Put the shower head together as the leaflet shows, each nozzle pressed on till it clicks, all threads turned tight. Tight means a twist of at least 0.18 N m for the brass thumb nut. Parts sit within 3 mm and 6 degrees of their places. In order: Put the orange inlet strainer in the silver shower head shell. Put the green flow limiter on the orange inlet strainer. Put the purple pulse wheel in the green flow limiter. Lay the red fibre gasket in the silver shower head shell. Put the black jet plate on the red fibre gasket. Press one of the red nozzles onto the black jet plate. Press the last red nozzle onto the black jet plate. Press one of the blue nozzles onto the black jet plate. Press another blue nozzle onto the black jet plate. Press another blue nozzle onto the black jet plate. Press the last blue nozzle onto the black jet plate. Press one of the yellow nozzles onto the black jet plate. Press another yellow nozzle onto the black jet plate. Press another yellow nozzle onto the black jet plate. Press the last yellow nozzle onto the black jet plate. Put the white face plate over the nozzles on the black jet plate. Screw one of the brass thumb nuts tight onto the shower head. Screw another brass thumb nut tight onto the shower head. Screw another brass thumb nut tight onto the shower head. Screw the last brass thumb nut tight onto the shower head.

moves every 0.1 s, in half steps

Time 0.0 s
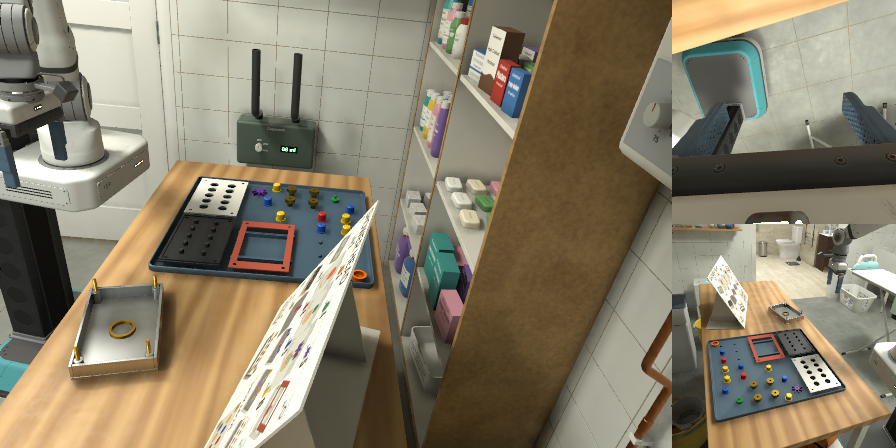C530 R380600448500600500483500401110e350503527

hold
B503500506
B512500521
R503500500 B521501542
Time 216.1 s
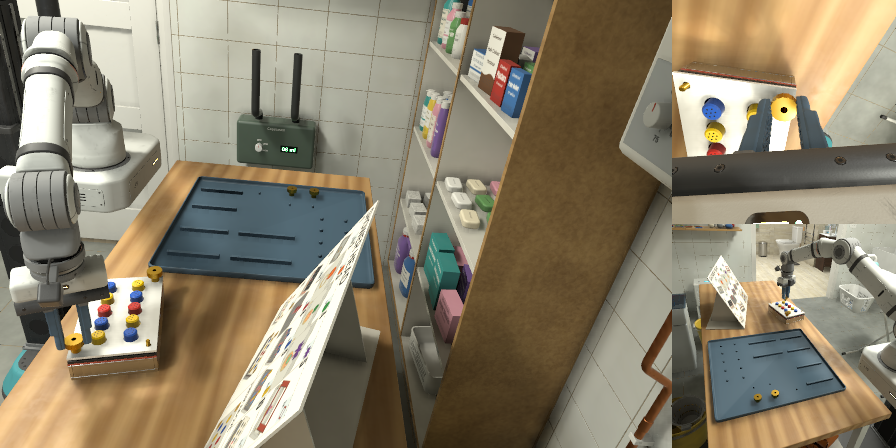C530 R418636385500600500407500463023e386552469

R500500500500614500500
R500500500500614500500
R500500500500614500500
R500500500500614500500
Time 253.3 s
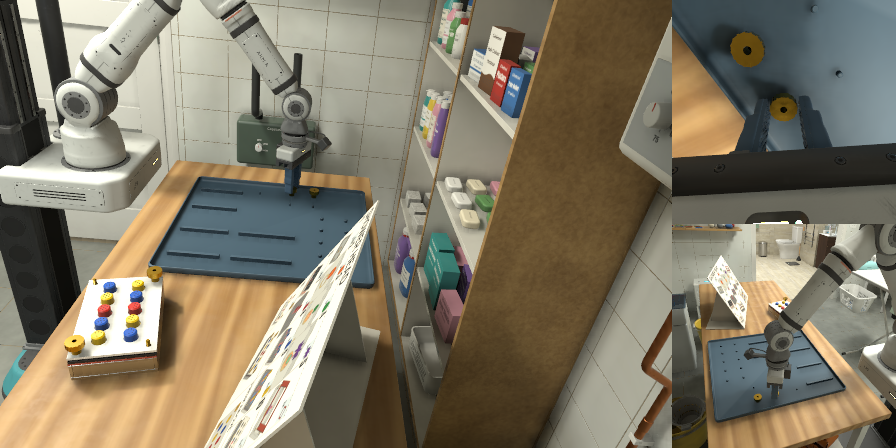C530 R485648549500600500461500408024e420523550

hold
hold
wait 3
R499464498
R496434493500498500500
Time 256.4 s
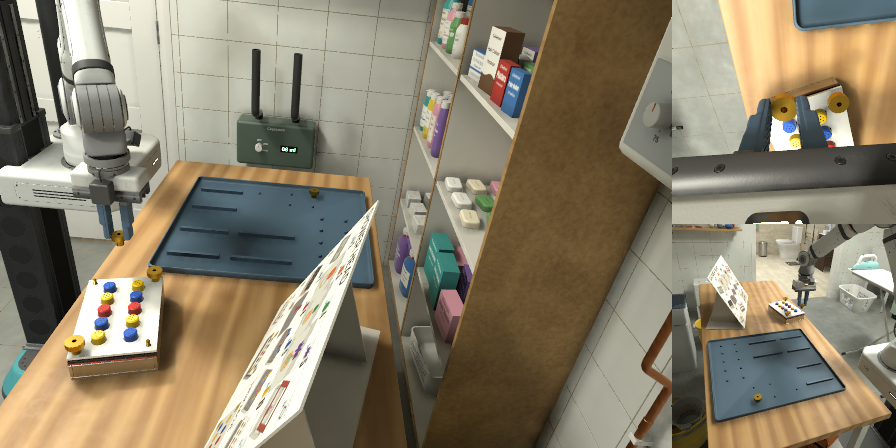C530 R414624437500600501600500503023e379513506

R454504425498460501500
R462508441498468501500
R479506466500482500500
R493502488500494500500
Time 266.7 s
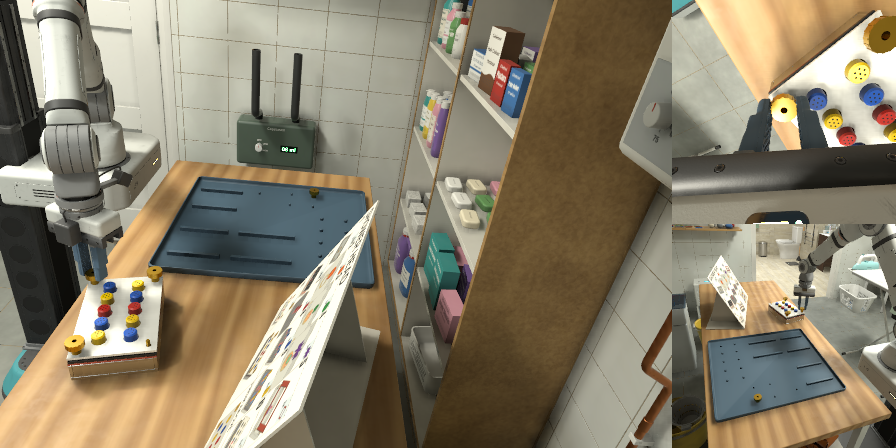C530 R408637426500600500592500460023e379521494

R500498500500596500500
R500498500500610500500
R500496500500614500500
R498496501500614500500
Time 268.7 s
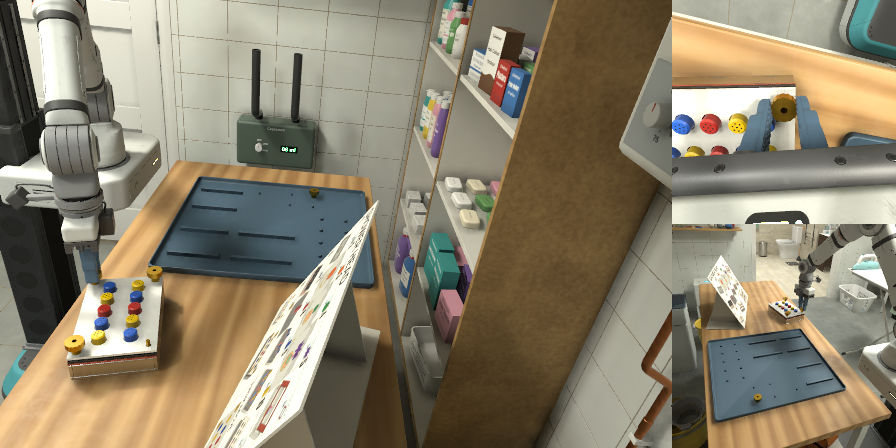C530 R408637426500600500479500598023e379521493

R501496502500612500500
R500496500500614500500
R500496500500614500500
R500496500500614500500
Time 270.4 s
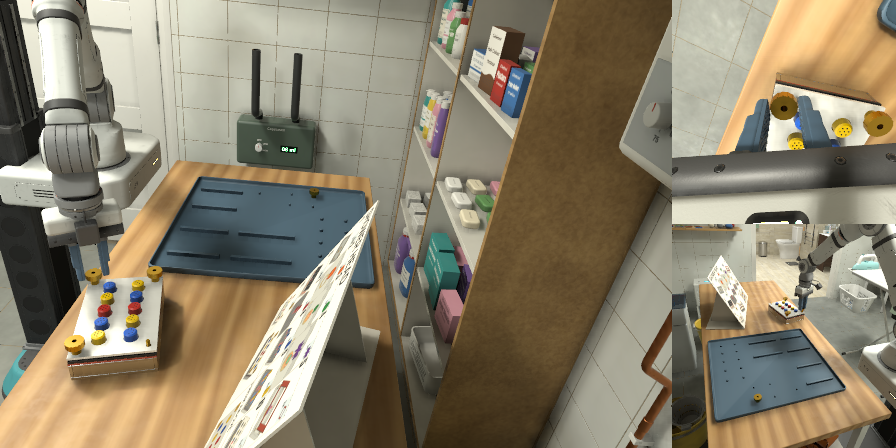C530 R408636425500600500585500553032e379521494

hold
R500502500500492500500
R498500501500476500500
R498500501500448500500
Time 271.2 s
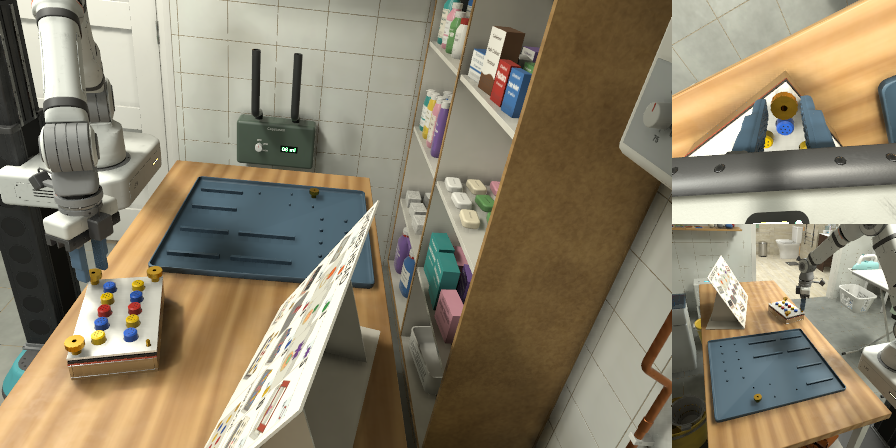C530 R408636426500600500524500597031e379521494

R500500500500386500500
R500500500500388500500
R500500500500388500500
R500500500500388500500
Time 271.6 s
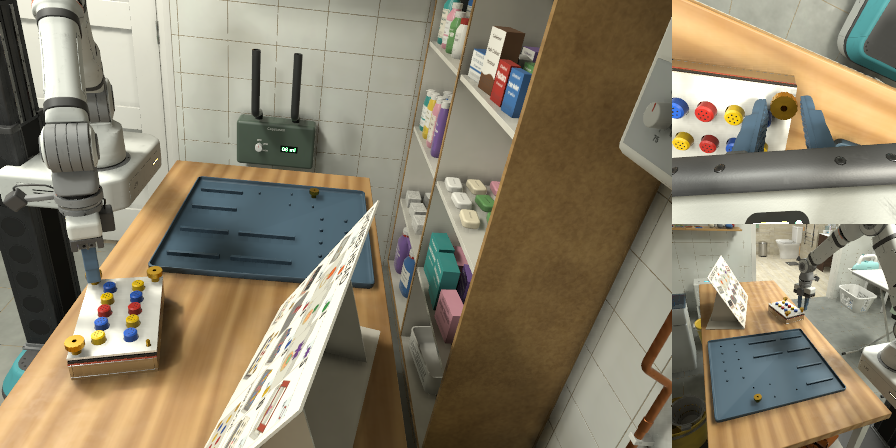C530 R408636426500600500445500584031e379521494

R500500500500386500500
R500498500500386500500
R500498500500388500500
R500500500500388500500
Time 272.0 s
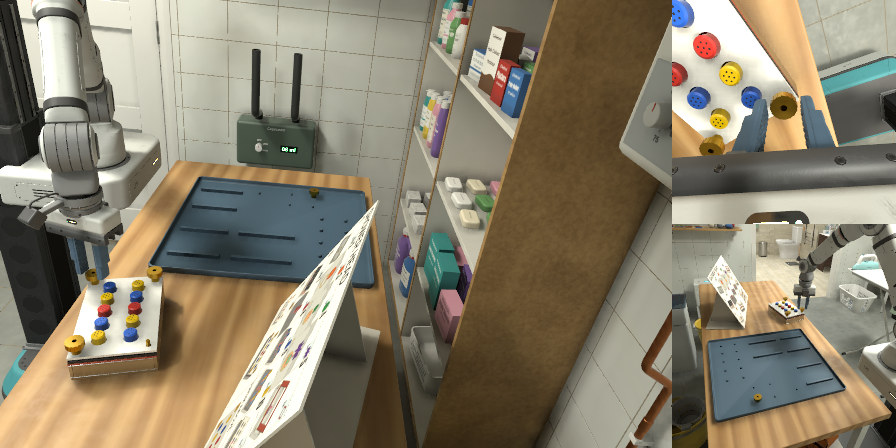C530 R408636426500600500401500517031e379521494

R500500500500386500500
R500500500501386502500
R498500501501388502500
R500500500500388500500
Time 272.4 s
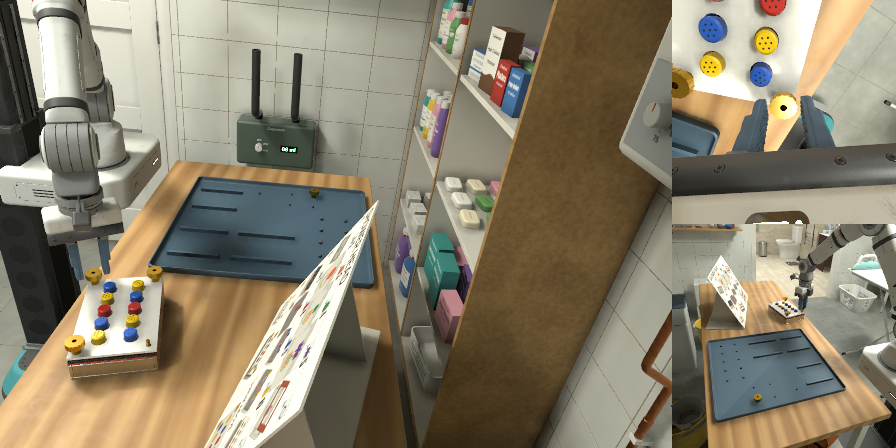C530 R408636426500600500421500439031e379521494

R500500500500386500500
R500498500500386500500
R500500500500386500500
R500500500500388500500
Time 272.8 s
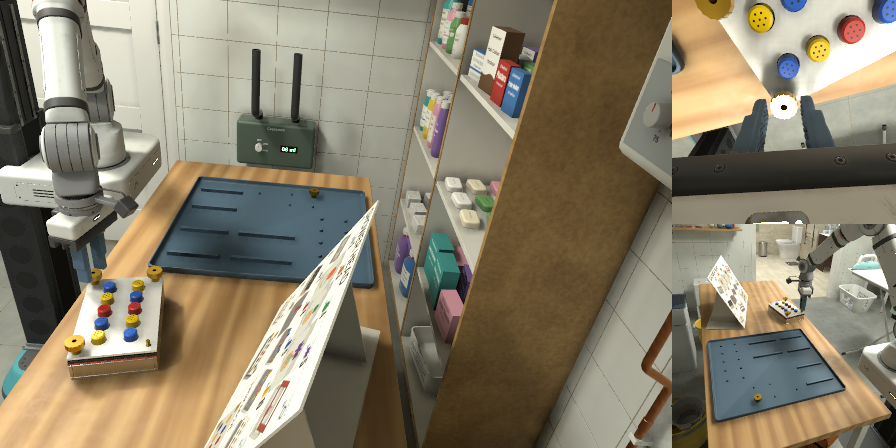C530 R408636426500600500491500400031e379521494

R500500500500388500500
R500498500500386500500
R500498500500386500500
R500500500500388500500
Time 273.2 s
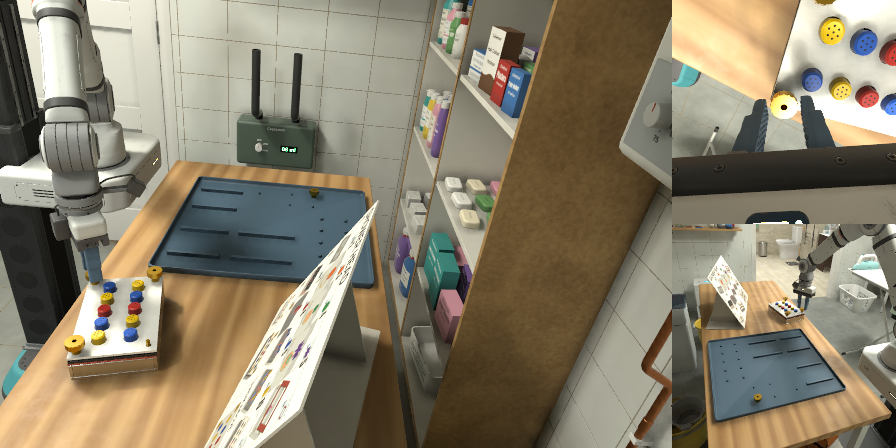C530 R408636426500600500567500426031e379521494

R500500500500388500500
R500500500500412500500
R500500500500454500500
hold
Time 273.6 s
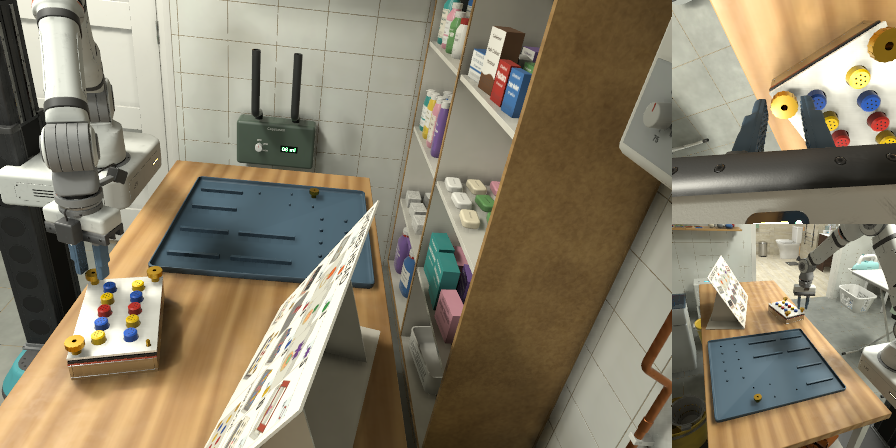C530 R408636426500600500597500477031e379521494

hold
hold
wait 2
R498502501
hold
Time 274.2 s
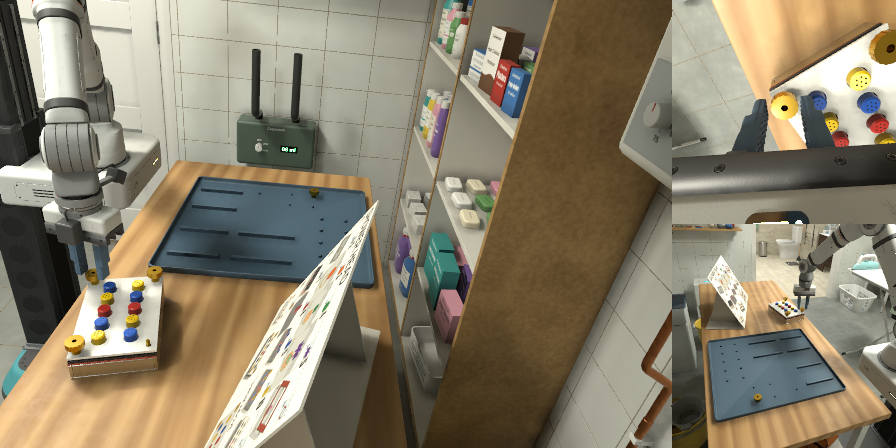C530 R407636426500600500597500477031e379521494

R500502500
hold
hold
R500500500500500500488
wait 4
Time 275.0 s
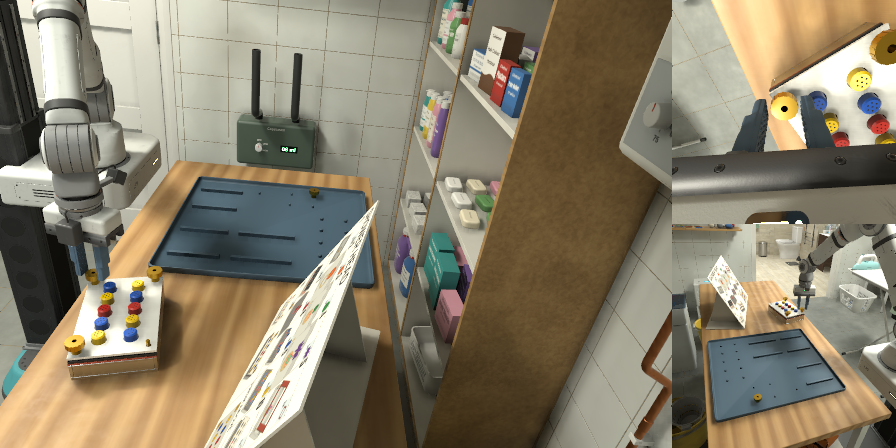C530 R408637426500600500597500477030e379521494

hold
hold
hold
R498498501500502500500
R498500501500516500495
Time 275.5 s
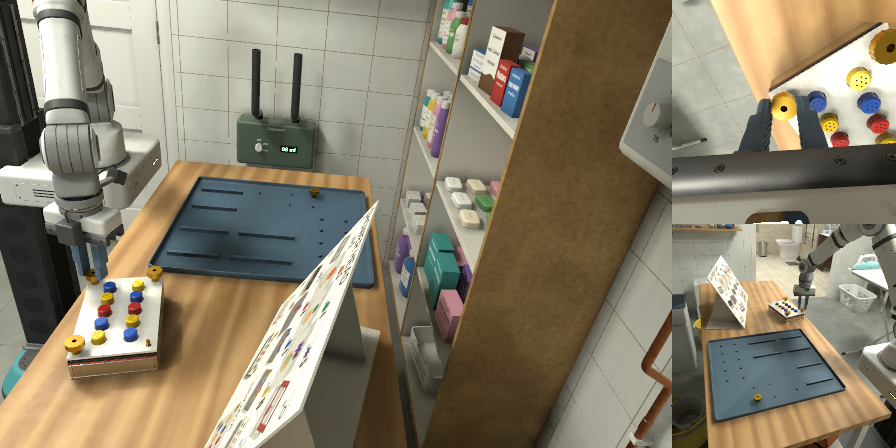C530 R408637425500600500597500476023e379521494

R498500501500536500500
R498502501500568500500
R498502501500598500500
R498500501500612500500
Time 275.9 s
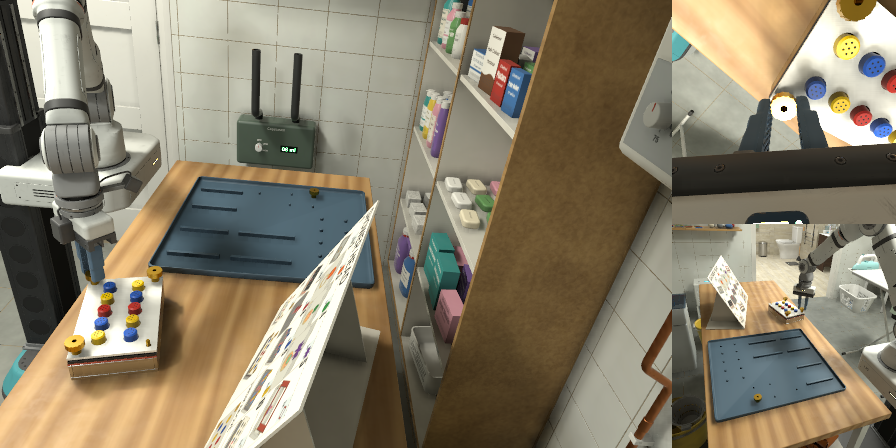C530 R408637426500600500570500429023e379521493

R498500501500614500500
R498500501500614500500
R500500500500612500500
R500500500500612500500
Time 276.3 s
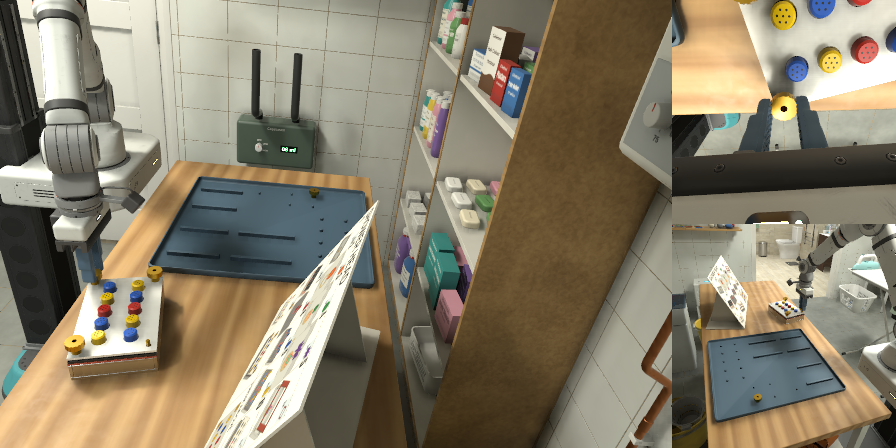C530 R408637426500600500496500400023e379521493

R500500500500614500500
R500500500500614500500
R500500500500614500500
R500500500500612500500
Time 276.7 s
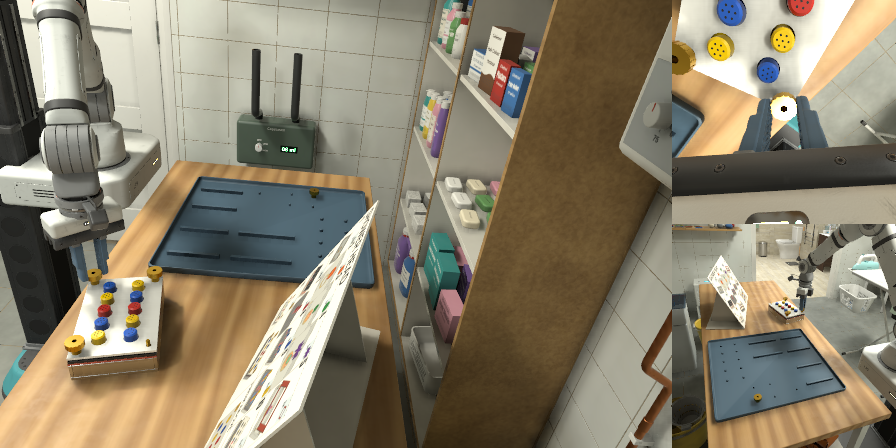C530 R408637426500600500423500436023e379521493

R500500500500612500500
R500500500500614500500
R500500500500614500500
R500500500500614500500
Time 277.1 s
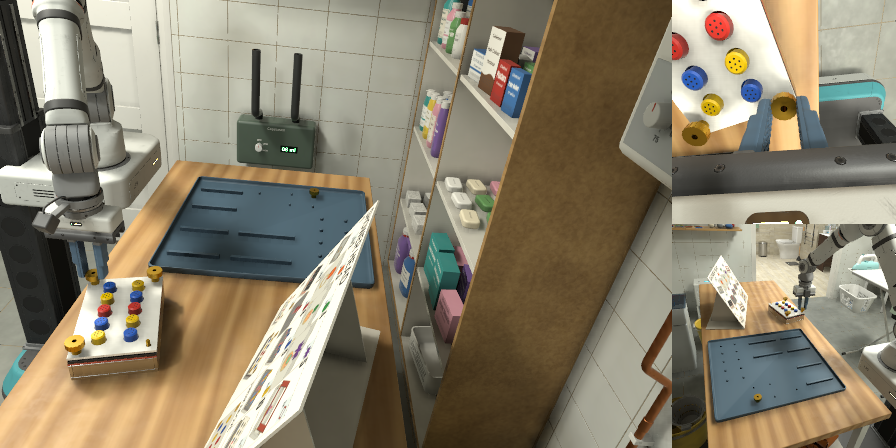C530 R408637426500600500401500512023e379521493

R497500499500612500500
R497500499500612500500
R497500499500614500500
R497500499500614500500
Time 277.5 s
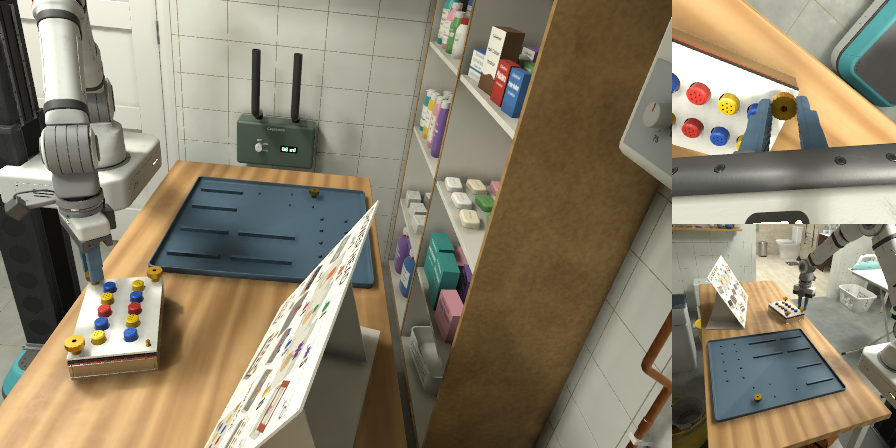C530 R408637426500600500441500581023e379521493

R497500499500614500500
R497500499500614500500
R498500501500612500500
R498500501501612502500
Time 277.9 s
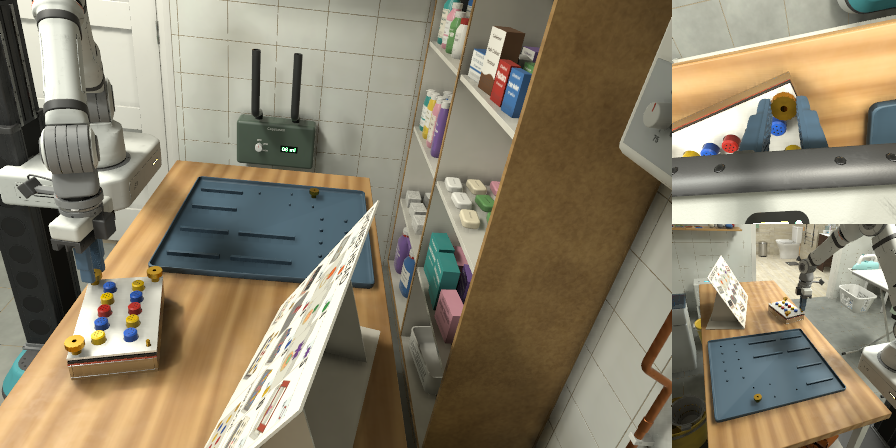C530 R408637426500600500519500598023e379521493

R498500501501614502500
R498500501500614500500
R498500501500606500500
R498500501500568500500
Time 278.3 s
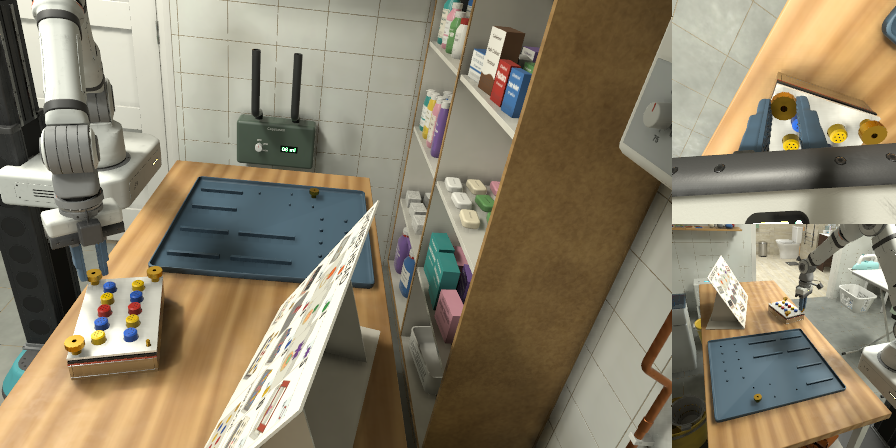C530 R408637425500600500582500557023e379521493

hold
hold
hold
R498500501500500500510
R498500501500500500508
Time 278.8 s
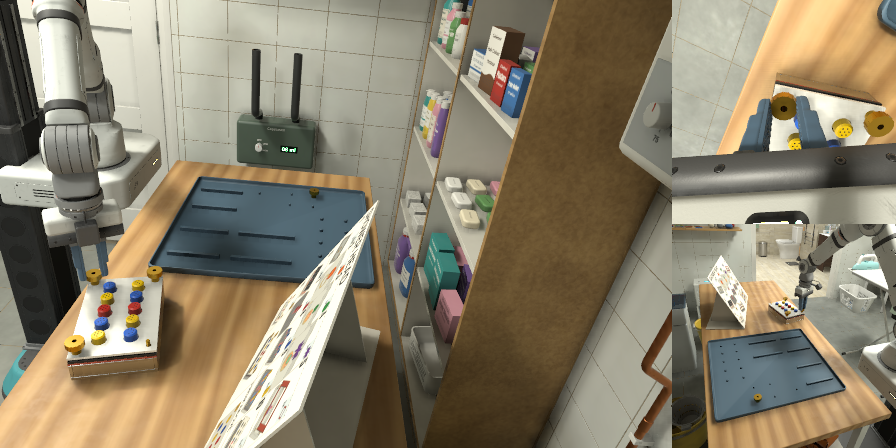C530 R408637426500600500585500552025e379521493

hold
hold
R500498500500490500500
R500498500500474500500
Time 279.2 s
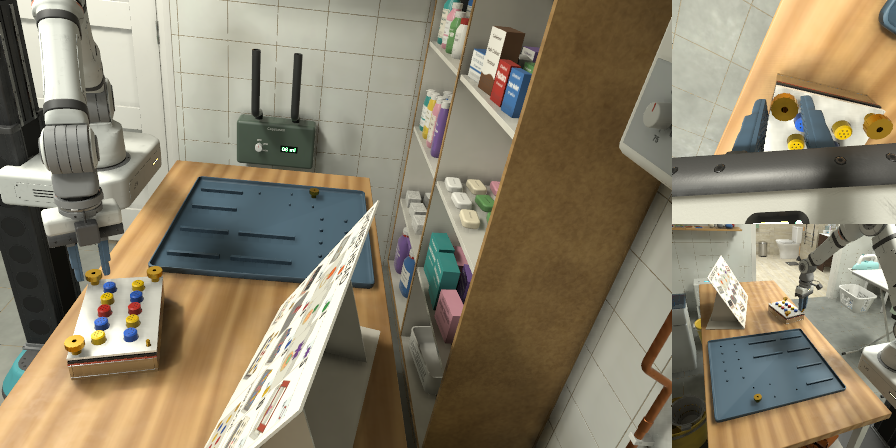C530 R407637426500600500582500557031e379521494

R500500500500448500500
R500500500500416500500
R500500500500396500500
R500500500500388500500
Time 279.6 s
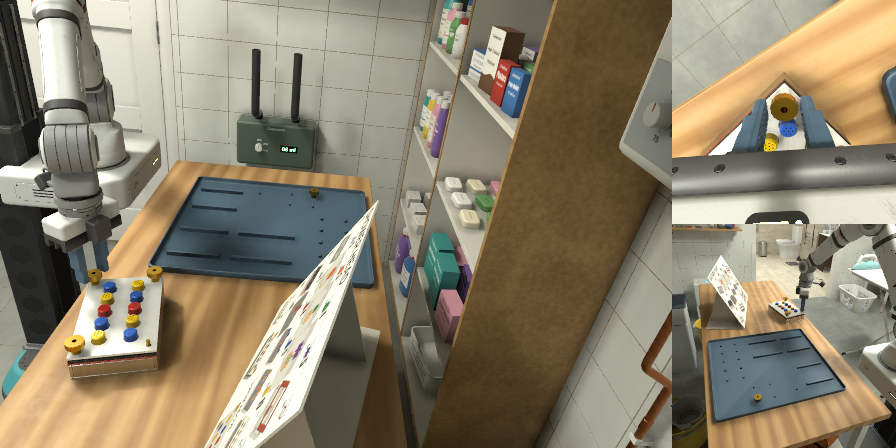C530 R407637426500600500534500594031e379521494

R500500500500386500500
R500500500500386500500
R500500500500388500500
R500500500500388500500
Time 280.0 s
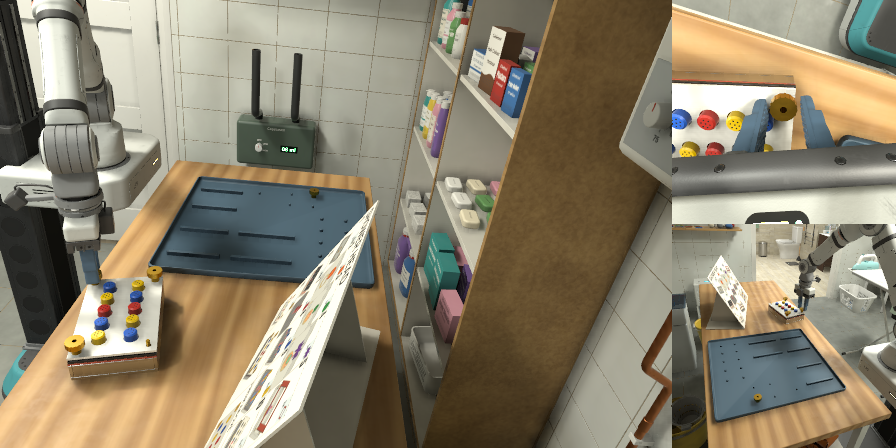C530 R407637426500600500454500589031e379521493

R500500500500388500500
R500498500500386500500
R500498500500386500500
R500500500500386500500
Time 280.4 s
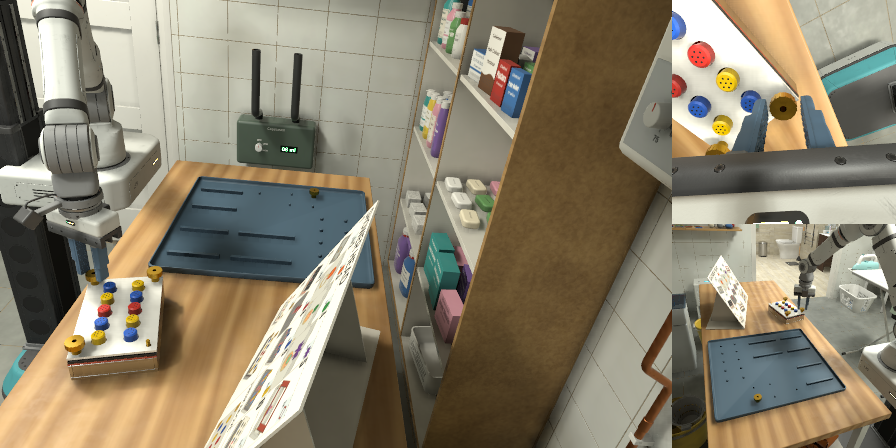C530 R407637426500600500404500526031e379521494

R500500500500388500500
R500500500500388500500
R500500500500388500500
R500500500500386500500
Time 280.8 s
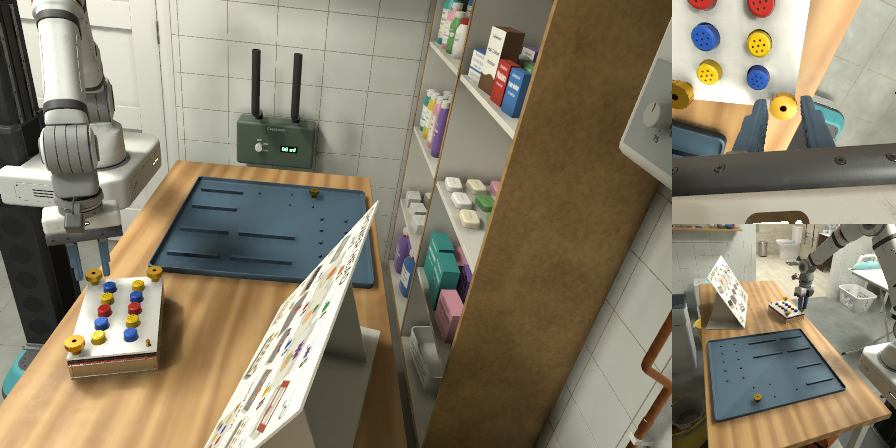C530 R408637426500600500415500448031e379521493

R500500500500386500500
R500500500500386500500
R500500500500388500500
R500500500498388501500
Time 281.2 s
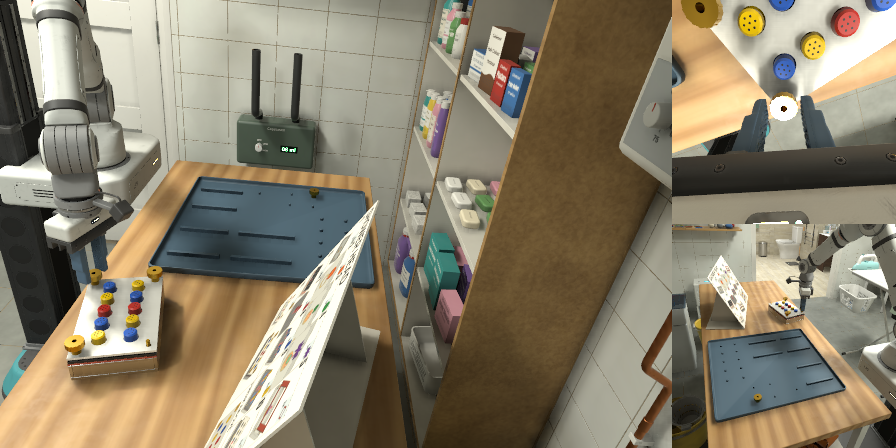C530 R408637426500600500480500402031e379521493

R500500500498386501500
R500498500500386500500
R500498500500388500500
R500500500500388500500
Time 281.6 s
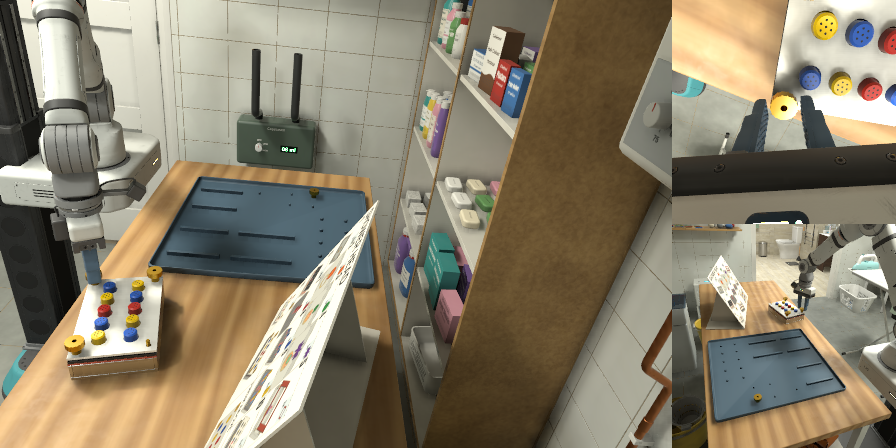C530 R407637426500600500559500419031e379521494

R500500500500386500500
R500500500500386500500
R500500500500412500500
R500500500500456500500
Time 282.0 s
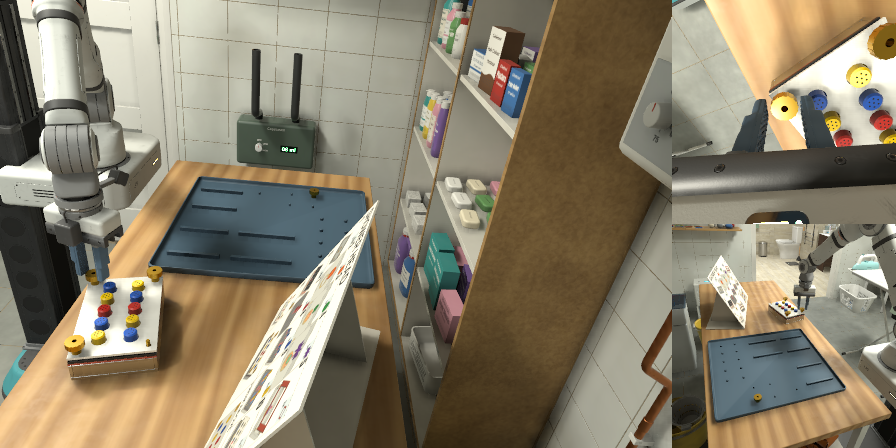C530 R408637426500600500597500476031e379521493

hold
hold
R500500500500500500487
hold
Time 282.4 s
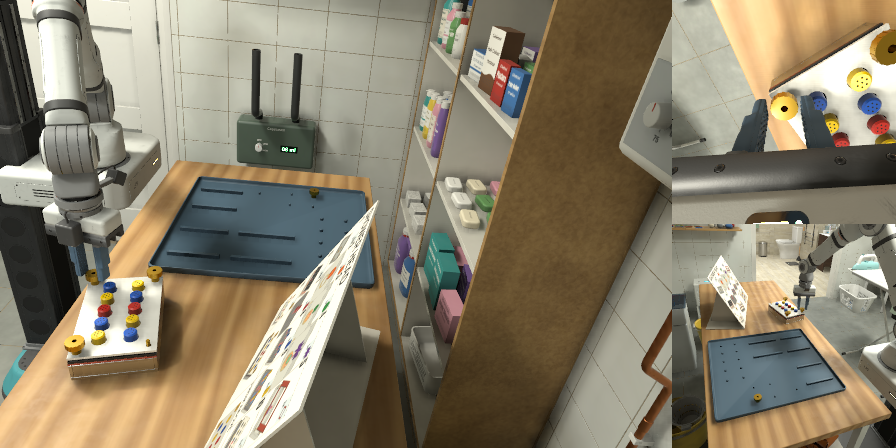C530 R408637425500600500597500478030e379521493

hold
hold
R498498501500504500500
R498500501500516500500
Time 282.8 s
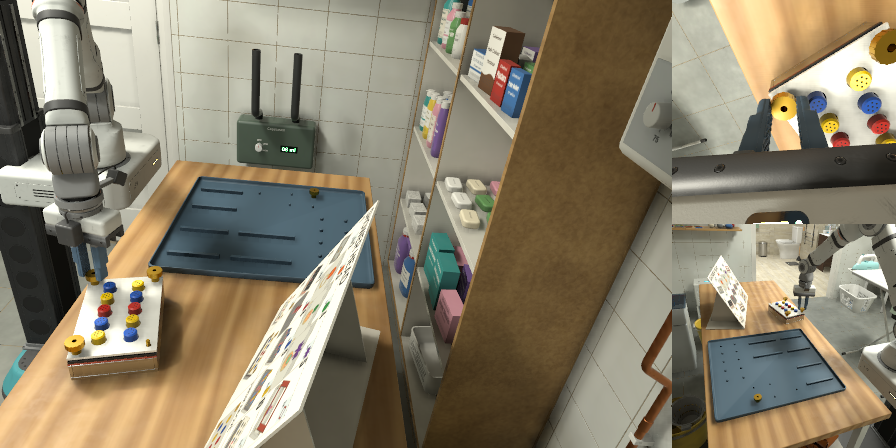C530 R408637425500600500597500475023e379521493

R498500501500536500500
R498500501500568500500
R498500501500596500500
R498500501500610500500
